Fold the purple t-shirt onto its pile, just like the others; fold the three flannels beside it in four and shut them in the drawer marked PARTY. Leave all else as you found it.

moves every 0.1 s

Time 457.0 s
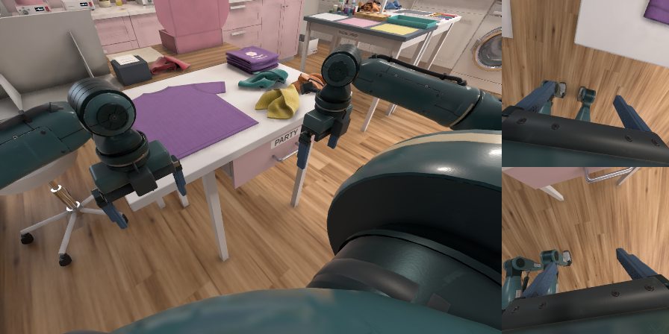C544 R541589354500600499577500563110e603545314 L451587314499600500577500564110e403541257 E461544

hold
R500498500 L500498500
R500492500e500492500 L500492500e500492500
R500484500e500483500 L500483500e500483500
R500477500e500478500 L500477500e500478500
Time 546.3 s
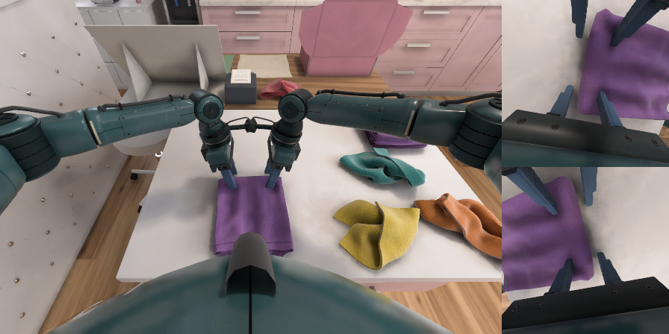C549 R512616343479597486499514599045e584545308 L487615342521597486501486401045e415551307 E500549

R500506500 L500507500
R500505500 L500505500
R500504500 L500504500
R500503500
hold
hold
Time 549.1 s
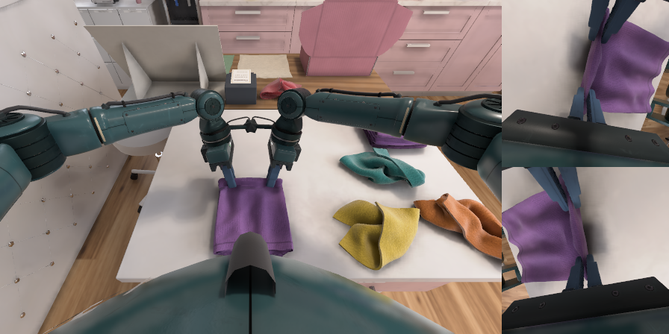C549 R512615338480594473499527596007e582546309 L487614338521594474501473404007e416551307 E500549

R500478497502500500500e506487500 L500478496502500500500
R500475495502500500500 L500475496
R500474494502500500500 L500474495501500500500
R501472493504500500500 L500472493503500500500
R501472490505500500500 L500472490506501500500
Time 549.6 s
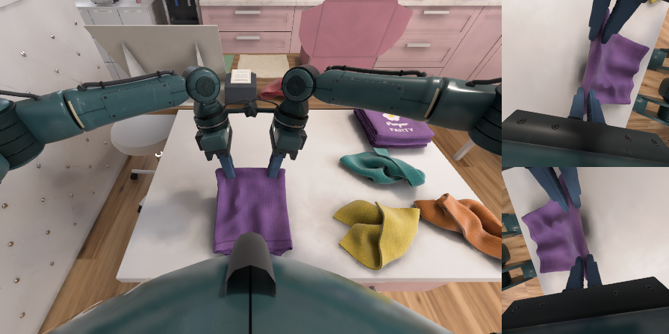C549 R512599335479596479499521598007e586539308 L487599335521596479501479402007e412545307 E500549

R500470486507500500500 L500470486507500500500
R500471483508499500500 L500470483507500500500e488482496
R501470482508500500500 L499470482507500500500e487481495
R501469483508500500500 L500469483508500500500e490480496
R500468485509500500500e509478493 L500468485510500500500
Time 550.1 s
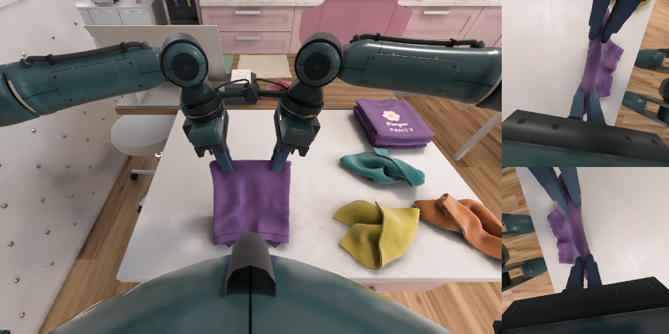C549 R512583326479598494499506600007e594529304 L487582326521598495501494400007e405535304 E500549

R500467488511500500500 L499467488512501501500
R501467490513500500500 L500466490513501501500
R501467492514500500500 L500467492513500500500
R501468495514500500500 L500468495514500500500
R500470498514500500500 L499470499515500500500
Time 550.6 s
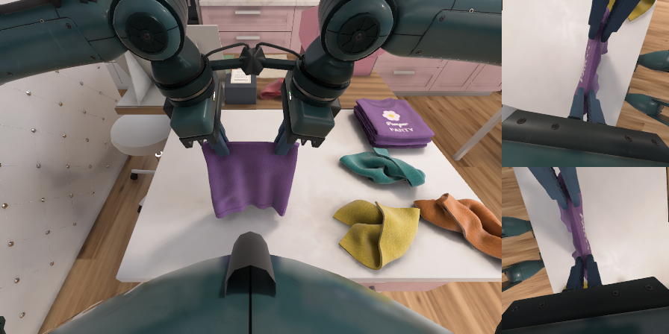C549 R512566322479596517499483599007e598517300 L487565322521596517501517401007e402524302 E500549

R500473504515500500500 L500473505515500500500
R500476511515500499500 L500476511514500500500
R500479516513500499500e500486496 L500479516513500500500
R500482518512500500500 L500481519513500500500
R500484519511500500500 L500484519512500500500
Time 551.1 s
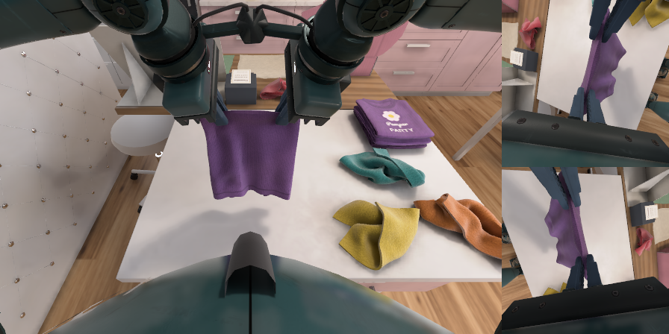C549 R512553329479588543499456590007e598510298 L487551329521588543501544410007e402517300 E500549

R500487517509500500500 L500487517510500501500
R500492510506500500500 L499492511
R500497504 L500498504502500500500
L500500500
hold
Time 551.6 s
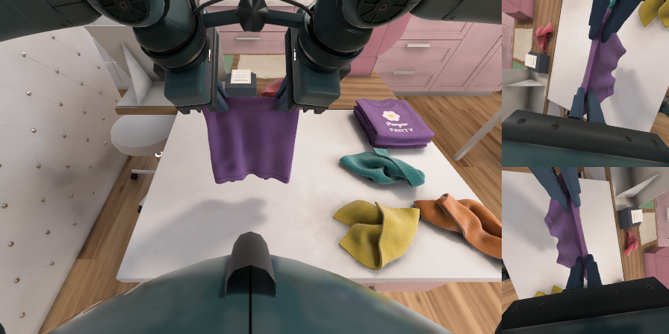C549 R512550333479585549499450587007e598509297 L487549332520585549501550413007e402516300 E500549

hold
hold
hold
hold
hold
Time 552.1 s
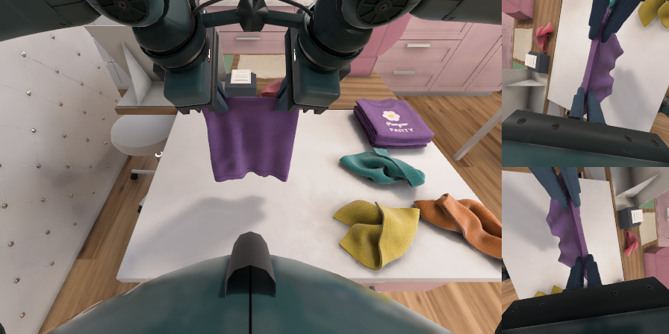C549 R512550333479585549499450587007e598509297 L487549332520585549501550413007e402516300 E500549

hold
hold
hold
hold
hold
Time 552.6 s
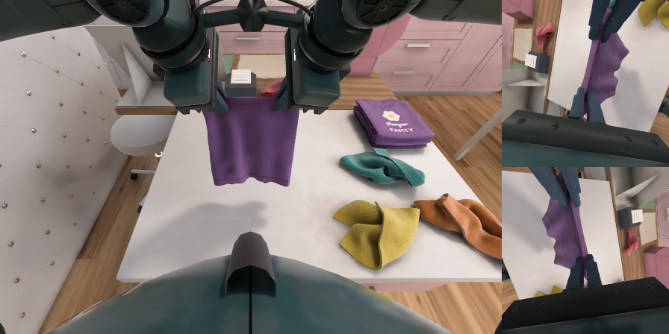C549 R512550333479585549499450587007e598509297 L487549332520585549501550413007e402516300 E500549

hold
hold
hold
hold
hold
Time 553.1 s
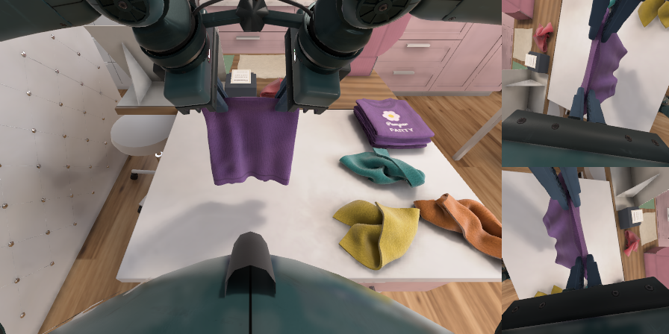C549 R512550333479585549499450587007e598509297 L487549332520585549501550413007e402516300 E500549

hold
hold
hold
hold
hold
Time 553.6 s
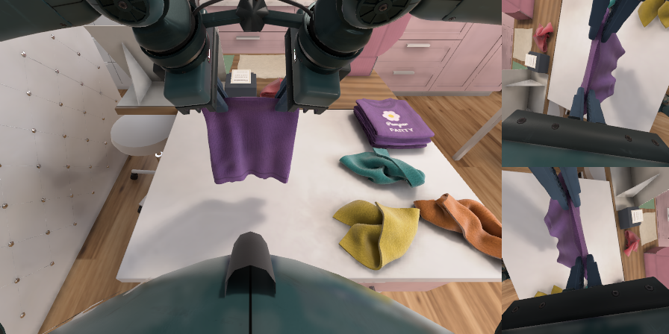C549 R512550333479585549499450587007e598509297 L487549332520585549501550413007e402516300 E500549

hold
B500498500
B500495500
B500491500
B501487500
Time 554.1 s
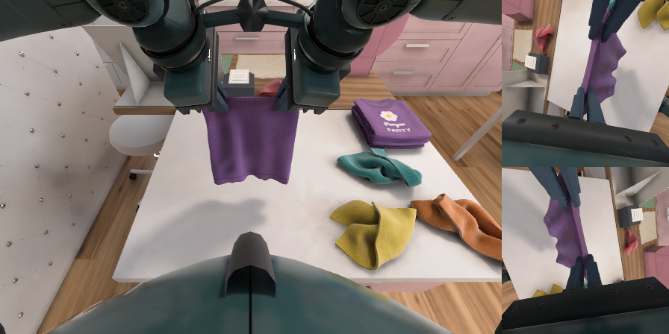C549 R512550333479585549499450587007e597509297 L487549332520585549501550413007e402516300 E500549

B501483500
B501480500
B501477500
L500500500 B501474500
B501471500
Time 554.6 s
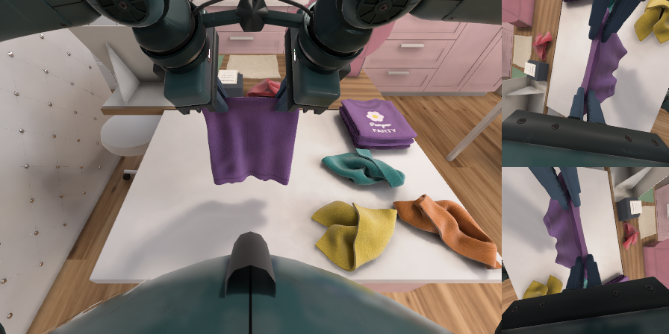C549 R512550333479585549499450587007e596509297 L487549332520585549501550413007e401516300 E500549

B502468500
B502466500
B502465500
B501464500
B501463500
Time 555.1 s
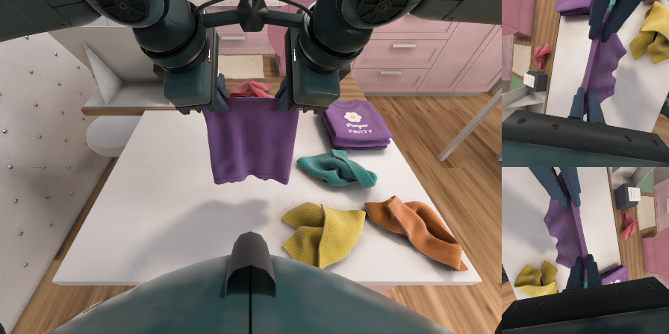C549 R512550333479585549499450587007e596509297 L487549332520585549501550413007e400516300 E500549

B502462500
B502461500
B502462500
B502463501
B502463501
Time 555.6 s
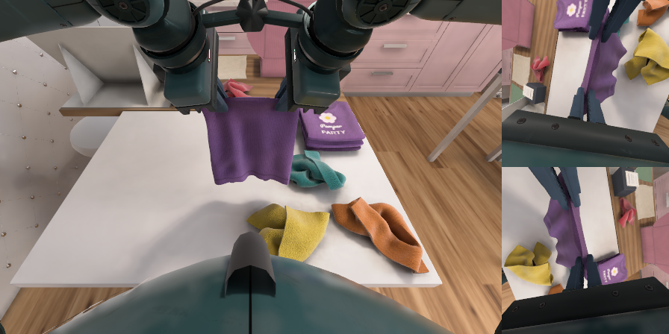C549 R512550333479585549499450587007e596509297 L487549332520585549501550413007e400516300 E500549

B501464500
B501466500
B501467500
B502469500
B502472500
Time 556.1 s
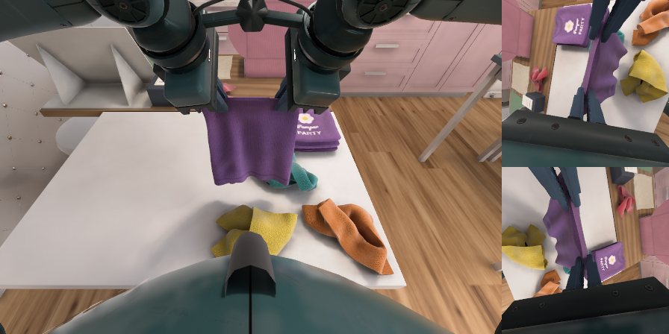C549 R512550333479585549499450587007e596509297 L487549332520585549501550413007e400516300 E500549

B501475500
B501478500
B501481500
R500500500 B501485500
B500488500
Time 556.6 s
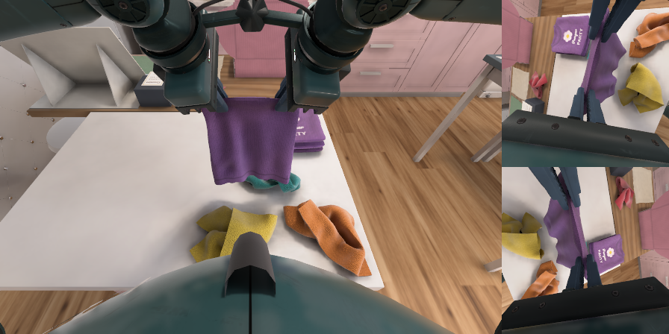C549 R512550333479585549499450587007e597509297 L487549332520585549501550413007e401516300 E500549

B500492500
B500496500
hold
B500499500
B500498500
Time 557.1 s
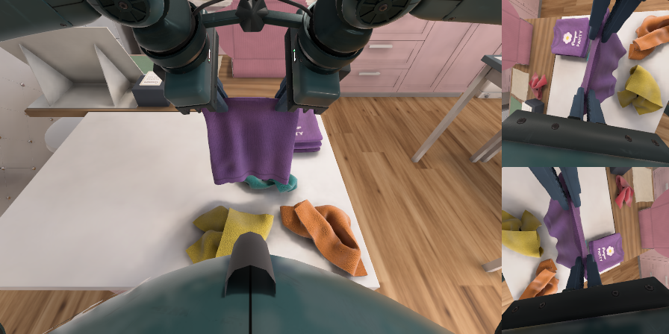C549 R512550333479585549499450587007e598509297 L487549332520585549501550413007e402516300 E500549

B500497500
B500496500
B500495500
B501495500
B501494500
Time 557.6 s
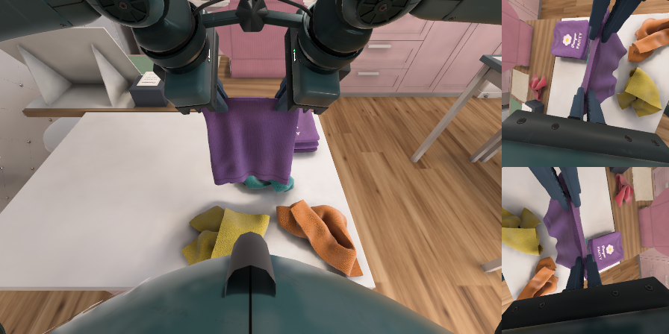C549 R512550333479585549499450587007e597509297 L487549332520585549501550413007e402516300 E500549

B500493500
B500492500
B500492500
B501491500
B501491500
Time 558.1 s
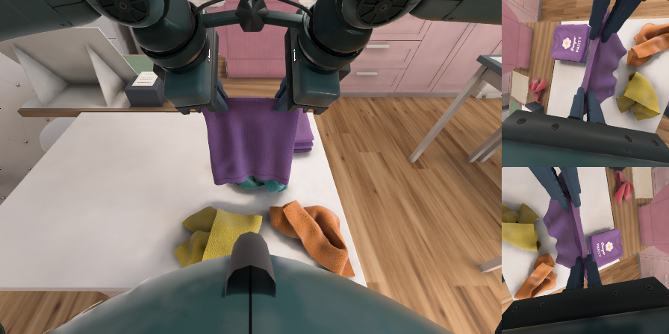C549 R512550333479585549499450587007e597509297 L487549332520585549501550413007e402516300 E500549

B500491500
B500490500
B500489500
B501489500
B501490500
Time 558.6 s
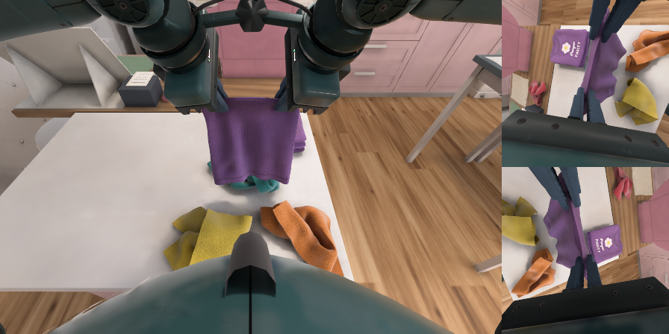C549 R512550333479585549499450587007e597509297 L487549332520585549501550413007e402516300 E500549

B501490500
B500489500
B500489500
B500490500
B501490500
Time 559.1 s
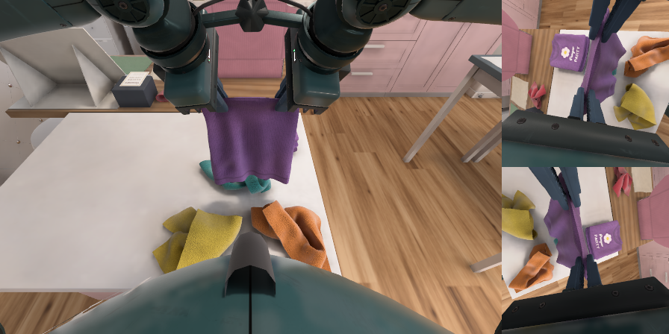C549 R512550333479585549499450587007e597509297 L487549332520585549501550413007e402516300 E500549

B501490500
B500491500
B500492500
B500492500
B501492500
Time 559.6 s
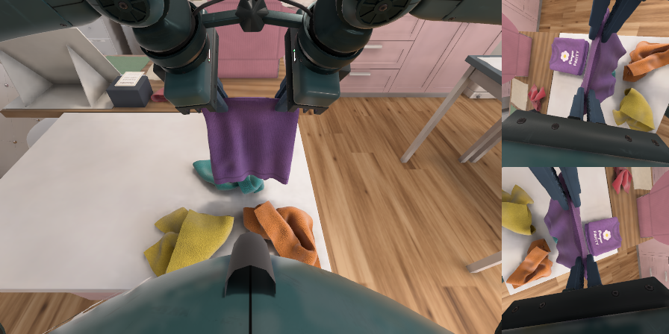C549 R512550333479585549499450587007e598509297 L487549332520585549501550413007e402516300 E500549

B501493500
B500494500
B500495500
B500496500
B500496500
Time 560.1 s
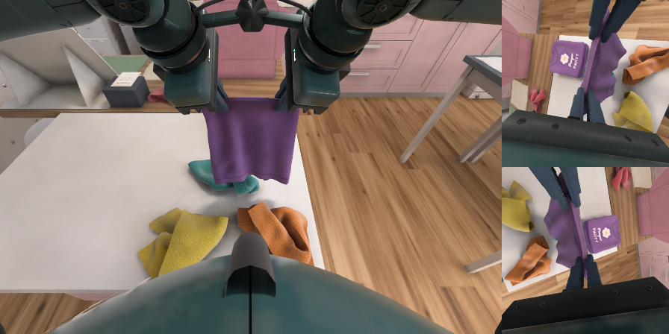C549 R512550333479585549499450587007e598509297 L487549332520585549501550413007e402516300 E500549

hold
B500498500
hold
hold
hold
hold
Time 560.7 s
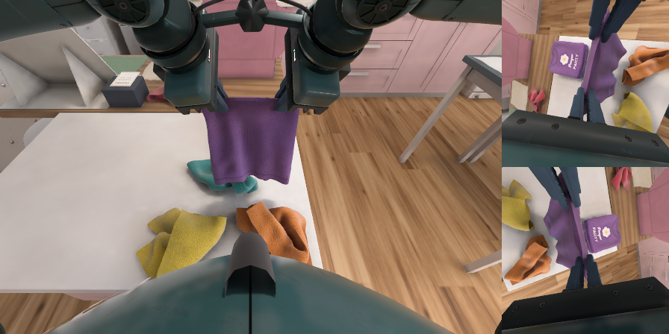C549 R512550333479585549499450587007e598509297 L487549332520585549501550413007e402516300 E500549

hold
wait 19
R501499510502500500500 L501499510503500500500
R502497521505500500500 L502497522505500500500
R503497529507500500500 L503497529506500500500
R504496533508500500500 L504496532508500500500
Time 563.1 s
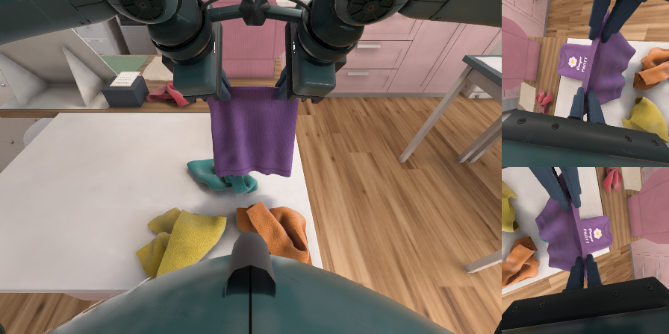C549 R513549342479581555499444583007e598511298 L488548342520581555501556417007e403517301 E500549

R504495536508500500500 L504496536509500500500
R504496539509500500500 L504496540509500500500
R503497543510500501500e498504503 L504497544510500500500
R503497546511500501500 L504497546512500500500
R503497547512500500500 L503497547512500500500e509503505
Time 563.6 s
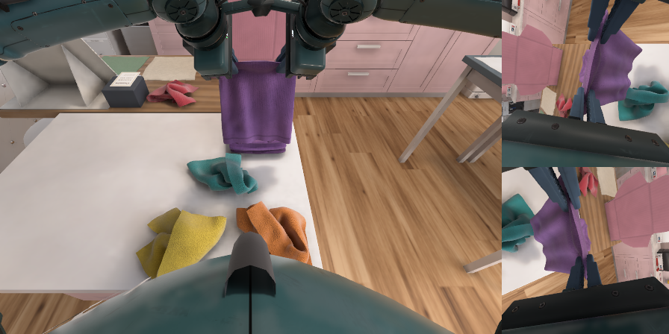C549 R515547365479570568499430571007e597514300 L490546365520570569500570429007e408520304 E500549

R502497548512500500500 L502498549512500499500
R501498551512500501500 L501498551513500499500
R500499551512500501500 L500500551512500500500
R499500550511500500500e485510510 L500500550512500500500
R499500549511500500500e481508511 L500501549512500500500
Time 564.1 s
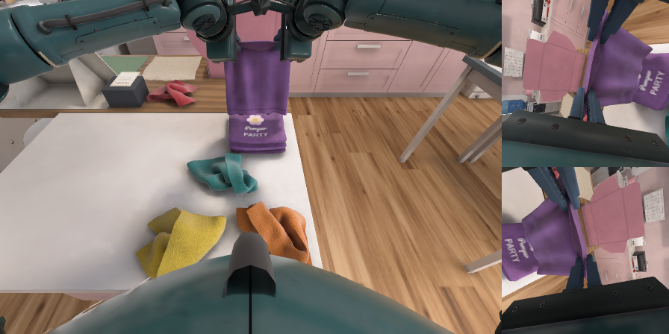C549 R515547393479554581499417555007e590519305 L490546392520554582500583445007e415524308 E500549

R499501547511500501500e482511510 L500502548511500500500
R499502546511500501500e480512510 L500502546511500499500
R499503542510500500500 L500502542510500499500
R499503539509500500500 L500503540509500500500
R499503537508500501500 L500503537509500500500
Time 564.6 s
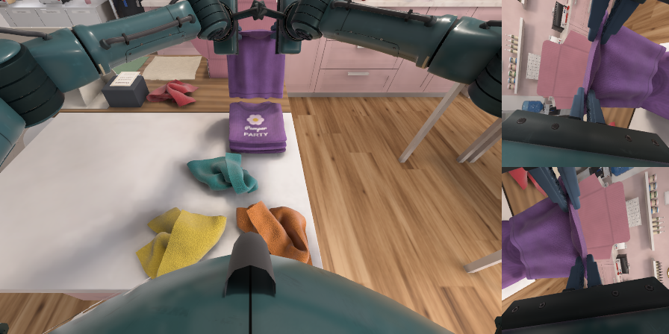C549 R515548414478540589499409541007e578525310 L490547414520541589500591459007e426530312 E500549

R499503533508500501500 L500503533508500500500
R499502528507500501500 L500503528507500500500
R499502524506500500500 L500502523506500499500
R499501514 L500501514504500499500
R499500504
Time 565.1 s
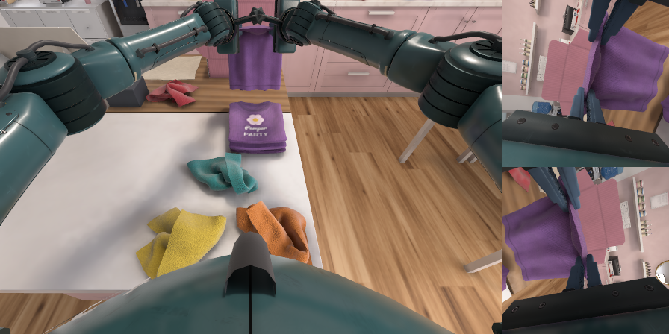C549 R515550428478531593499405531007e567531313 L490549428520531593500595469007e438534313 E500549

hold
hold
hold
hold
hold
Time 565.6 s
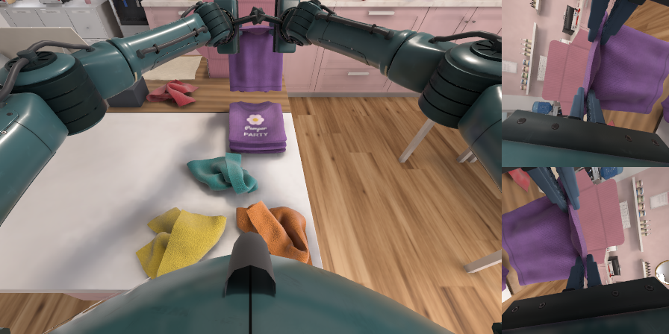C549 R515550428478530593499405531007e567531313 L490549428520530593501595469007e438534313 E500549

hold
hold
hold
hold
hold
